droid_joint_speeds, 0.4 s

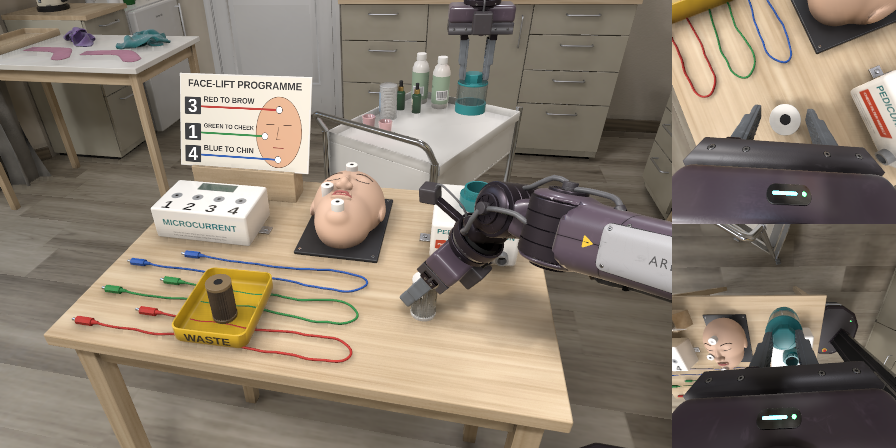R joints 110 9 -137 72 -53 31 -150, 588 -114 275, 0 0 -100, -82 -58 0, 31. L joints -19 26 -17 103 -2 -48 -146, 441 237 57, 53 2 -85, 5 -100 0, 64. Torso joints 917. Base. Camera 126 734 551, 59 -59 -55, -72 -69 -4

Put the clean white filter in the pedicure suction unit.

[0.00, 0.00, 0.00, 0.00, 0.00, 0.00, 0.00, 1.00, 0.01, 0.00, 0.00, -0.01, -0.02, 0.00, 0.01, 0.78, 0.000, 0.000, 0.000, 0.000]
